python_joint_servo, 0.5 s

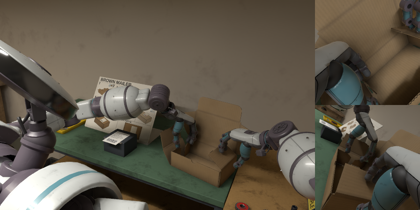R joints -38 114 73 96 144 -45 -60, 773 -272 953, 15 34 -93, 36 85 37, 60, tips 21 19 153, 30 96 154, 6 101 154. L joints 117 29 -71 103 58 -79 52, 794 -57 933, -1 -7 -100, -94 35 -2, 52, tips 21 -22 153, 30 -94 154, 6 -94 155. Torso joints 281. Base. Camera -108 -528 1470, 77 53 -34, 58 -82 3
right.servo_j([-0.668, 1.981, 1.271, 1.681, 2.513, -0.789, -1.054])
right.gripper.move(0.060)
right.move_thumb(0.021, 0.019, 0.153)
right.move_index(0.030, 0.096, 0.154)
right.move_middle(0.006, 0.101, 0.154)
left.servo_j([2.040, 0.501, -1.234, 1.794, 1.010, -1.382, 0.903])
left.gripper.move(0.052)
left.move_thumb(0.021, -0.022, 0.153)
left.move_index(0.030, -0.094, 0.154)
left.move_middle(0.006, -0.094, 0.155)
torso.move(0.281)
base.move(0.000, 0.000, 0.000)

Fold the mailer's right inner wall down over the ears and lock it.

right.servo_j([-0.685, 2.091, 1.244, 1.600, 2.485, -0.898, -1.111])
right.gripper.move(0.062)
right.move_thumb(0.021, 0.018, 0.153)
right.move_index(0.030, 0.100, 0.155)
right.move_middle(0.006, 0.100, 0.154)
left.servo_j([2.031, 0.501, -1.238, 1.785, 1.012, -1.375, 0.900])
left.gripper.move(0.057)
left.move_thumb(0.021, -0.021, 0.154)
left.move_middle(0.005, -0.102, 0.157)
